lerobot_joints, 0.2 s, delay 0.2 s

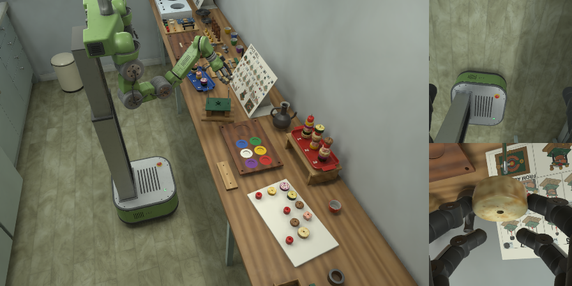R joints -17 -10 84 57 25 -124 -22, 599 -119 1122, 55 -16 -82, 27 96 0, 45, tips 18 -31 147, 18 31 147, -18 23 145, -18 -22 145. L joints 89 29 69 1 137 124 -126, 94 751 1008, 0 0 -100, 100 10 0, 126, tips 18 74 147, 18 -74 147, -18 -74 147, -18 74 147. Torso joints 745. Base. Camera 97 -1568 2141, 20 68 -71, 96 -28 0
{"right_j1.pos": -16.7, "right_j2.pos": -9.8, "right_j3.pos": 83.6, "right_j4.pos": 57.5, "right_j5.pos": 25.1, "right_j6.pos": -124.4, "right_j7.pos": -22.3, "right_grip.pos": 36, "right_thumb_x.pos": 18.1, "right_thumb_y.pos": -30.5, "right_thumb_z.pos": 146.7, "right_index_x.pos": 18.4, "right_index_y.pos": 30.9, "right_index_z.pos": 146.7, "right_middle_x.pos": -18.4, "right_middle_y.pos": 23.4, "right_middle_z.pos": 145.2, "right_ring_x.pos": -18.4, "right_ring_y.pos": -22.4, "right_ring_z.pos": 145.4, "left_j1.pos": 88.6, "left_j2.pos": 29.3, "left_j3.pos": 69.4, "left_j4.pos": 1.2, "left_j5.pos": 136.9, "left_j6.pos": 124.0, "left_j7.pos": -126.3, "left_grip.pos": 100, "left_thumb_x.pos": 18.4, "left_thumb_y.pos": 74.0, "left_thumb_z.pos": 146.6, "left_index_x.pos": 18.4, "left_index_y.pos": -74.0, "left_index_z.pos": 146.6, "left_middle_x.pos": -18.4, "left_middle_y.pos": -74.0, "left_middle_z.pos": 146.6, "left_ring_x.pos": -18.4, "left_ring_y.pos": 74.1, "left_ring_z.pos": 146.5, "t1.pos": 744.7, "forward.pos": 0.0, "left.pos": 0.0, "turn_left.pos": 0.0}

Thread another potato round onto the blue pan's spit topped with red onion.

{"right_j1.pos": -16.6, "right_j2.pos": -9.9, "right_j3.pos": 83.7, "right_j4.pos": 57.6, "right_j5.pos": 25.3, "right_j6.pos": -124.4, "right_j7.pos": -22.4, "right_grip.pos": 24, "right_thumb_x.pos": 18.2, "right_thumb_y.pos": -24.8, "right_thumb_z.pos": 145.6, "right_index_x.pos": 18.4, "right_index_y.pos": 23.0, "right_index_z.pos": 145.0, "right_middle_x.pos": -18.4, "right_middle_y.pos": 23.1, "right_middle_z.pos": 145.2, "right_ring_x.pos": -18.4, "right_ring_y.pos": -22.1, "right_ring_z.pos": 145.3, "left_j1.pos": 88.6, "left_j2.pos": 28.9, "left_j3.pos": 69.9, "left_j4.pos": 1.2, "left_j5.pos": 136.8, "left_j6.pos": 124.1, "left_j7.pos": -126.4, "left_grip.pos": 100, "left_thumb_x.pos": 18.4, "left_thumb_y.pos": 74.0, "left_thumb_z.pos": 146.6, "left_index_x.pos": 18.4, "left_index_y.pos": -74.1, "left_index_z.pos": 146.5, "left_middle_x.pos": -18.4, "left_middle_y.pos": -74.1, "left_middle_z.pos": 146.5, "left_ring_x.pos": -18.4, "left_ring_y.pos": 74.1, "left_ring_z.pos": 146.5, "t1.pos": 744.7, "forward.pos": -5.2, "left.pos": 64.5, "turn_left.pos": -0.1}
